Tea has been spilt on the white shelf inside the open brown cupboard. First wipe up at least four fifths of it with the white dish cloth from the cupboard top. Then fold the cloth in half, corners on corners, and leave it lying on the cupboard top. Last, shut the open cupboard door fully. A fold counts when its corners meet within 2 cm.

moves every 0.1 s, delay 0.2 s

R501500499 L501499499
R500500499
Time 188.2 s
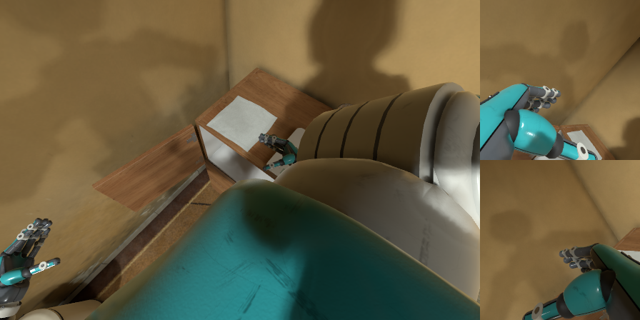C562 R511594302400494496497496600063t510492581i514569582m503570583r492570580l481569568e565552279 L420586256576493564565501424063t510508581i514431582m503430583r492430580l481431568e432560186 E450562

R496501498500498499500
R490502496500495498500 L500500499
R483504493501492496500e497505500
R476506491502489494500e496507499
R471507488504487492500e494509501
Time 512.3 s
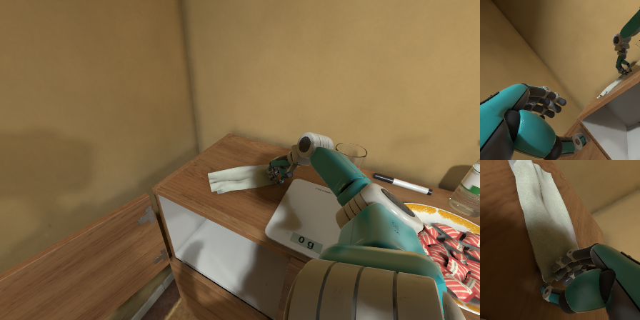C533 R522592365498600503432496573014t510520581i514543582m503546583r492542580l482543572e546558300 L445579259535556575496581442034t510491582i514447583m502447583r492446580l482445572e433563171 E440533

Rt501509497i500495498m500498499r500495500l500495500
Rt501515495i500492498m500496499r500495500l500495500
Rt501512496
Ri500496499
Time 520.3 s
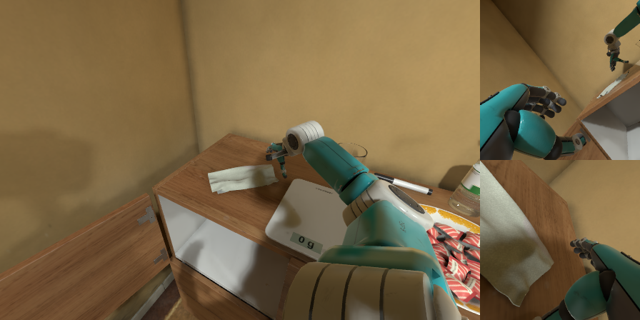C533 R522582369498599511473489596063t510475570i514588570m502587571r491588569l480582556e548556299 L445579259535556575496581442034t510491582i514447583m502447583r492446580l482445572e433563171 E440533

R502500497501501500500t500503502i500498501m500499500
R502500498t500500501i500496503m500496503r500496503l501497503
R502500498501501501500t500502502i500496503m500496503r500497502
R502501497501501501500i500496503m500496503r500495503l501496503
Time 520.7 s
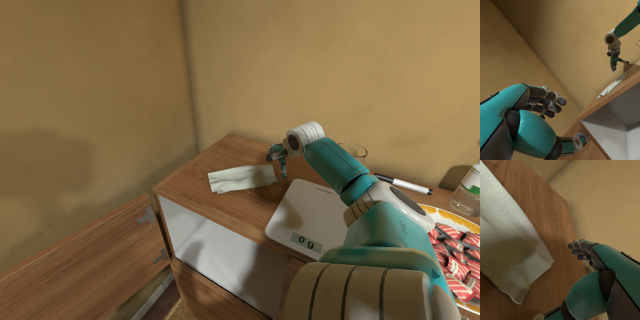C533 R523582369498599511475489596063t510479573i514583573m502584574r492584572l481580558e548557298 L445579259535556575496581442034t510491582i514447583m502447583r492446580l482445572e433563171 E440533

R502501497501501500500t500503502i500496503m500496503
R502500498501501500500t500503502i500495503m500495503r500495503l500496503
R502500498501501500500t500503502m500495503
R501500498501501500500t500504502i500497502
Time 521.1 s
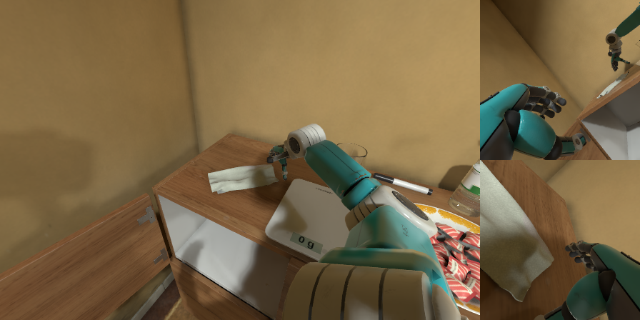C533 R523583368497599512476487596063t510481575i514579577m502580577r492579575l482576562e549558298 L445579259535556575496581442034t510491582i514447583m502447583r492446580l482445572e433563171 E440533

R501499498r500499501
Rt500503501i500498500
Rt500504501i500497501m500498500
Rt500501501i500499500m500501500
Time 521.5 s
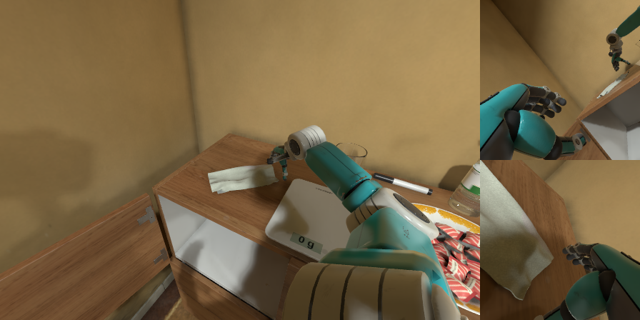C533 R524583368498599514477486596063t510486578i514575579m502575580r492576577l481573564e549559297 L445579259535556575496581442034t510491582i514447583m502447583r492446580l482445572e433563171 E440533

Rt500503501i500497501m500499500r500497501l500498502
R500500499t500500501i500502500m500501500
R500500500501501500500t500504501i500499500m500499500r500495503l500496503
R500500500t500500501i500499501m500496502r500497502
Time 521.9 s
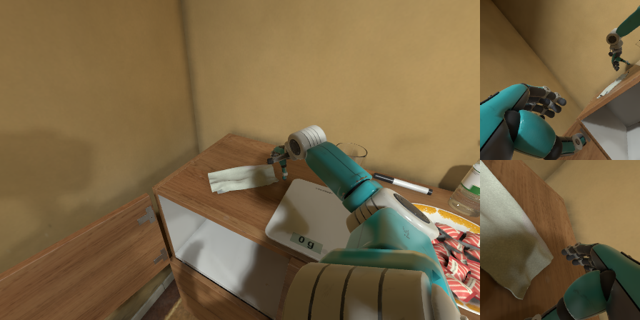C533 R524583368498599514477486596063t510488579i514572580m502575580r492575578l481573564e549559297 L445579259535556575496581442034t510491582i514447583m502447583r492446580l482445572e433563171 E440533

R500500500t500504502i500495503m500496503r500496501l500496502
R500500500i500497502r500496500
R500499500501501501500t500506502i500496502m500496501r500495500l500499501
R500499500i500496501m500494500
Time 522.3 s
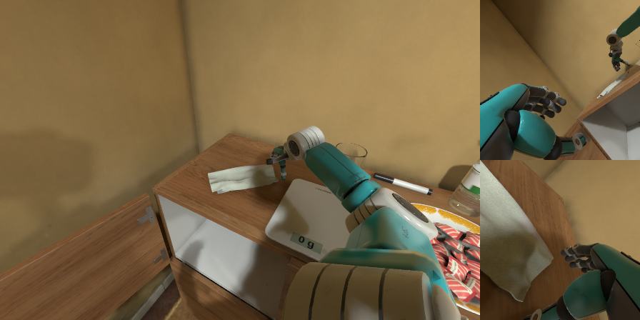C533 R524584369498599514478486596063t510490580i514571581m503572582r492570580l481569567e549559297 L445579259535556575496581442034t510491582i514447583m502447583r492446580l482445572e433563171 E440533

R500500500i500496501r500495500l500496502
R500500500501500500500t500503500i500495500m500495500l500498501
R500500500t500504500i500496500m500495500r500495500l500494503
R500500500501501500500i500497500m500495501
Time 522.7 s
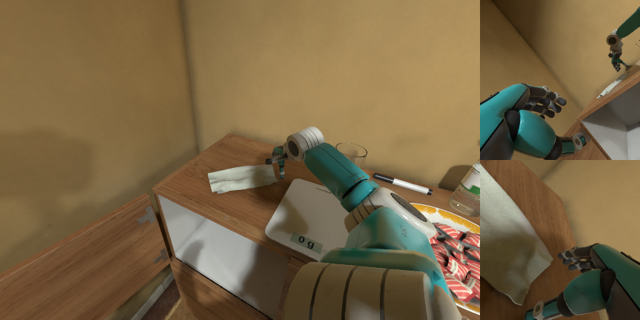C533 R523584369497599515479485597061t510495582i514566583m503566582r492565580l481567569e549559297 L445579259535556575496581442034t510491582i514447583m502447583r492446580l482445572e433563171 E440533

Rt500504500i500496500m500495500r500495500l500495502
R500499500t500504500m500496500r500497500l501496501
R500500500501501500500t500504500i500497500m500495500r500495500l500495501
R500500500t500504500i500497500m500496500r500497500
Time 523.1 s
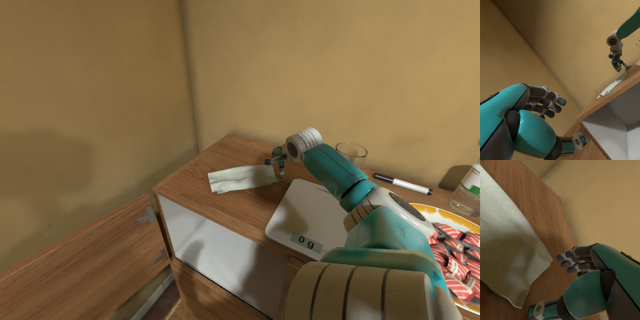C533 R523584370497599516480484597051t510500582i514561583m503560583r492559580l481561571e548559298 L445579259535556575496581442034t510491582i514447583m502447583r492446580l482445572e433563171 E440533

Rt500504500i500497500l500498500
R501499499t500504500i500496500
R501499499t500504500i500499500m500498500
Rt500502500i500499500m500499500
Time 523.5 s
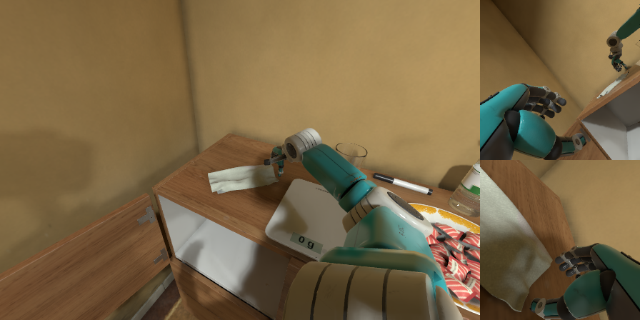C533 R523585371498599517481483597042t510505582i514557583m503555583r492555580l482556572e548559298 L445579259535556575496581442034t510491582i514447583m502447583r492446580l482445572e433563171 E440533

Rt500505500i500498500m500498500
R500500498502500500500t500501500i501500500m500499500r500499500
R500502496505501501500i500499500m500501500
R500504495506502501500m500501500l500499500
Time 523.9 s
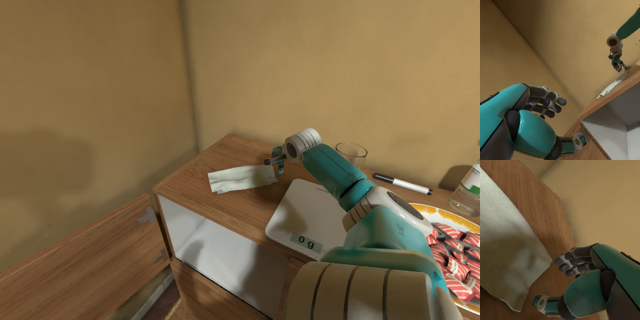C533 R523585371498599517481483597036t510508582i514555583m503554583r492555580l482556572e548559298 L445579259535556575496581442034t510491582i514447583m502447583r492446580l482445572e433563171 E440533

R501504495506503501500
R500503496505502501500
R500504497503501501500
R500504498
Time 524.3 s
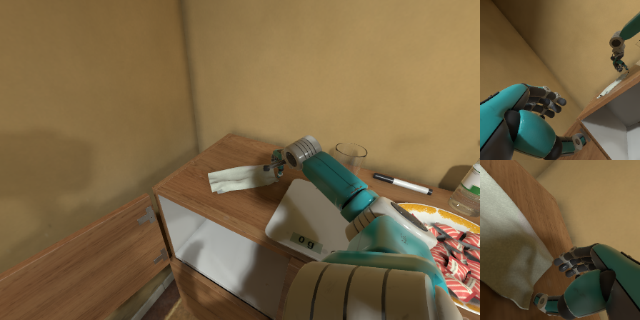C533 R523586370497597525483475595035t510509582i514554583m503554583r492554580l482555572e549562295 L445579259535556575496581442034t510491582i514447583m502447583r492446580l482445572e433563171 E440533

R501504499
R501504499
R500504499
R499503500
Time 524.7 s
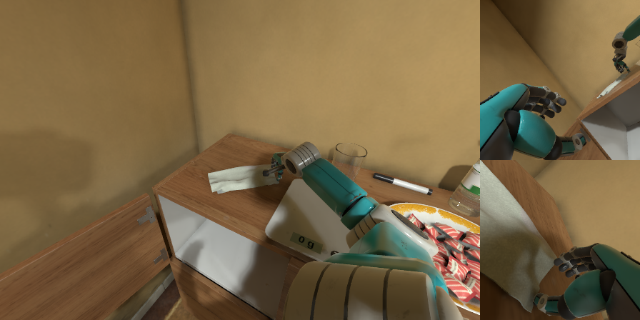C533 R523588370497596527484473595035t510509582i514554583m503554583r492554580l482555572e549564294 L445579259535556575496581442034t510491582i514447583m502447583r492446580l482445572e433563172 E440533

R499501503501501500500
R498499505
R497499506500501500500
R497500506
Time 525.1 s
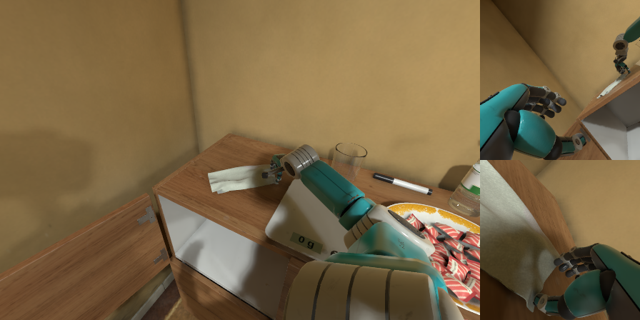C533 R523590370497596527485472595035t510509582i514554583m503554583r492554580l482555572e548564294 L445579259535556575496581442034t510491582i514447583m502447583r492446580l482445572e433563172 E440533

R498499505500501500500
R498499505
R498499506500501500500
R498499504
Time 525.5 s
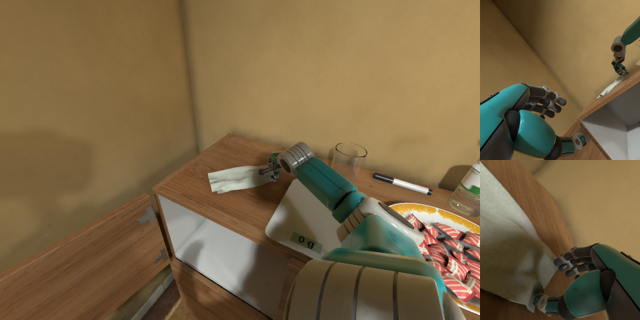C533 R521590373497596527486473595035t510509582i514554583m503554583r492554580l482555572e546563297 L445579259535556575496581442034t510491582i514447583m502447583r492446580l482445572e433563172 E440533

R499499501501501500500t501499500
hold
hold
R500499500
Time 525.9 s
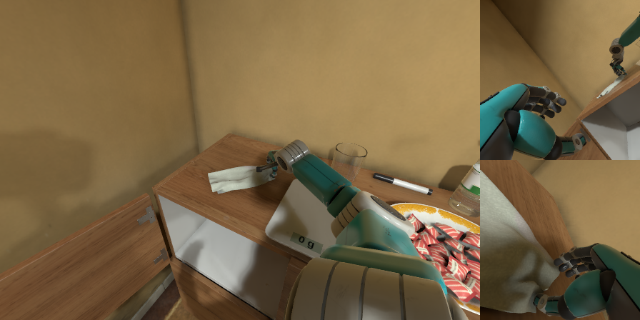C533 R521590376498596527487473595036t510508582i514554583m503554583r492554580l482555572e545562299 L445579259535556575496581442034t510491582i514447583m502447583r492446580l482445572e433563172 E440533

R500499502500501500500
R500498503e497494505
R500498503500501500500e497494505
R499499503500501500500e496495505
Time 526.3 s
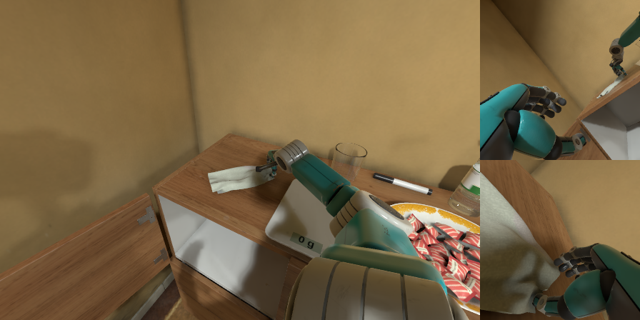C533 R520590376498596528488472595036t510508582i514554583m503554583r492554580l482555572e544562300 L445579259535556575496581442034t510491582i514447583m502447583r492446580l482445572e433563172 E440533

R499499504500502500500t499501500
R499498504
R500498504
R500499502
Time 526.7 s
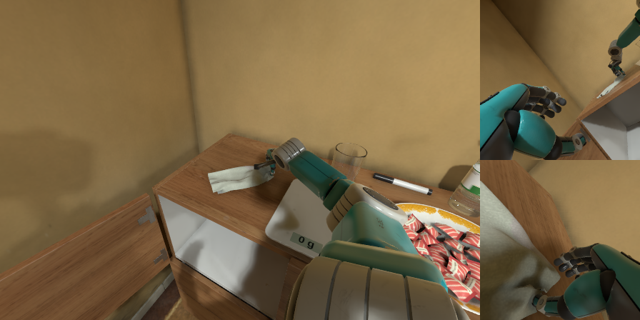C533 R520590378499596527490473596036t510508582i514554583m503554583r492554580l482555572e543559301 L445579259535556575496581442034t510491582i514447583m502447583r492446580l482445572e433563172 E440533

R500500499
hold
hold
Rt501500500
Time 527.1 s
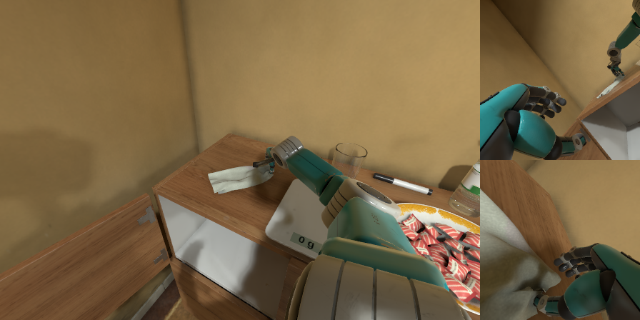C533 R520590380499596527490473596036t509508582i514554583m503554583r492554580l482555572e541559303 L446579259535556575496581442034t510491582i514447583m502447583r492446580l482445572e433563171 E440533

Rt501499500
hold
R501500499497500500500
R501501499494499500500
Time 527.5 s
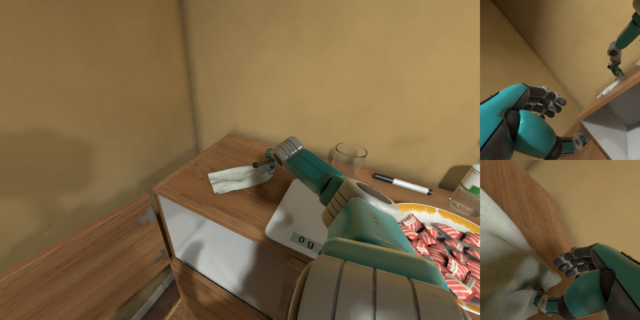C533 R520590380499596527490473596035t509509582i514554583m503554583r492554580l482555572e541559303 L445579259535556575496581442034t510491582i514447583m502447583r492446580l482445572e433563172 E440533

R500501499493498499500t501499500
R500501498493498499500
R501501498492499499500
R501500498492499499500
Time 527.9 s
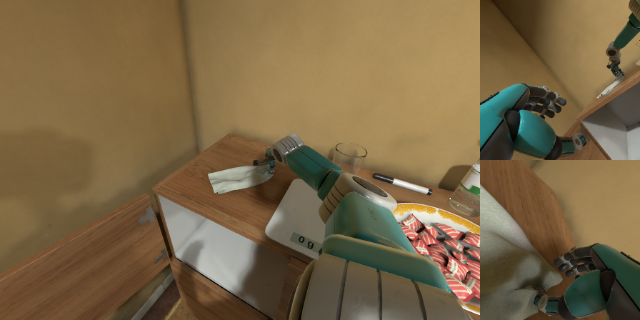C533 R520590380499598520489480597035t510509582i514554583m503554583r492554580l482555572e540556305 L445579259535556575496581442034t510491582i514447583m502447583r492446580l482445572e433563172 E440533

R501500499493498500500t501497500
R500500499494498500500t501495500i500501500m500501500r500502500l500502500
R500500498496499499500
R500499498498500500500t500494500i500503500m500503500r500503500
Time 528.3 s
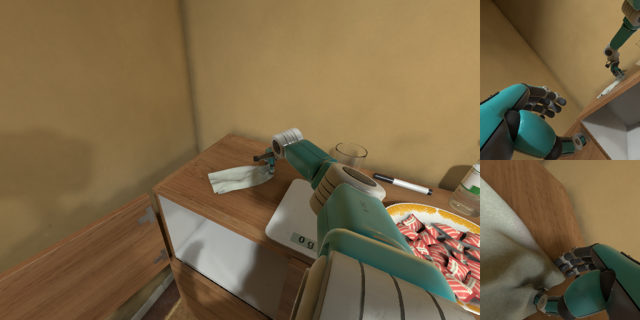C533 R520591380499600509486491599035t510509582i514554583m503554583r492554580l482555572e536554307 L445579259535556575496581442034t510491582i514447583m502447583r492446580l482445572e433563171 E440533

R501499499499500500500m500503500
R501499500t500495500i500504500m500504500r500504500l500503500
R500499500t499499500r500503500
R500499499500500500500
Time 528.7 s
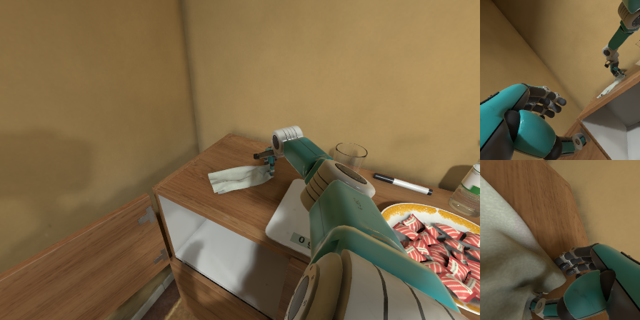C533 R520591380500600504486496599044t511503582i514556583m503556583r492557580l482557572e533553308 L446579259535556575496581442034t510491582i514447583m502447583r492446580l482445572e433563171 E440533

Rl500501500
Rt500501500
hold
hold
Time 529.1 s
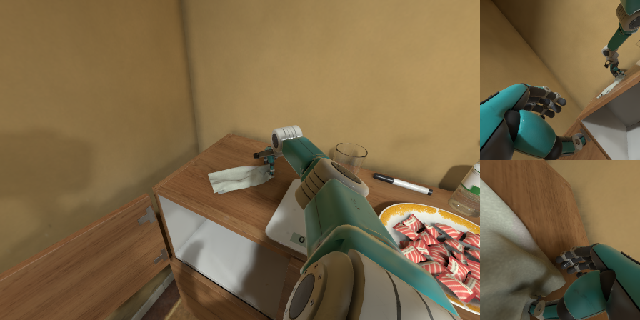C533 R520591381500600504486496599048t510501582i514559583m503559583r492560580l482560572e532553309 L446579259535556575496581442034t510491582i514447583m502447583r492446580l482445572e433563171 E440533

hold
hold
R501499497
hold
